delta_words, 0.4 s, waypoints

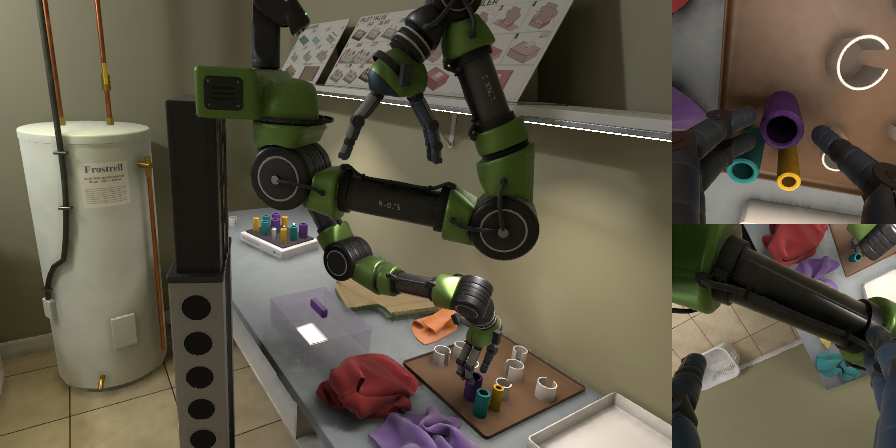R 94 110 708, 0 100 0, 99 0 15, 126, tips 0 -75 146, 12 74 147, -12 74 147. L 375 662 904, 0 100 0, 80 0 61, 45, tips 0 32 145, 12 -30 147, -12 -31 147. Base. Camera 1590, 2 32 95, 100 -5 0

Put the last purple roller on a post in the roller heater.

R right 0 tipaway 0 L down 13 tipaway 0 close 10t500495500i500505500m500505500 B500499500
